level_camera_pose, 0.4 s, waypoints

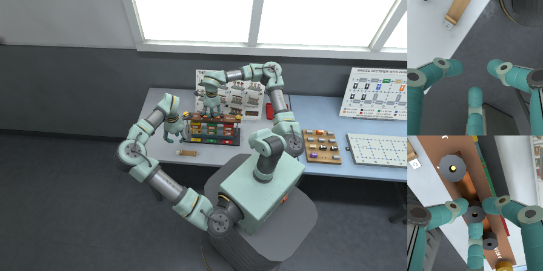R 12 973 854, 0 100 -1, 85 0 53, 18, tips 0 -17 146, 15 9 146, -14 9 146. L -163 926 662, 0 100 0, 86 0 -51, 33, tips 0 25 147, 21 -12 147, -21 -12 146. Base. Camera 1175, -3 81 59, 100 3 0
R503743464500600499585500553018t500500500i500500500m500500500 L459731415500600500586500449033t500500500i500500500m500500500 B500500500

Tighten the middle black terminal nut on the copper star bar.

R503743463500600500588500453004t500512494i484493491m515489491 Lt500501500i499500500
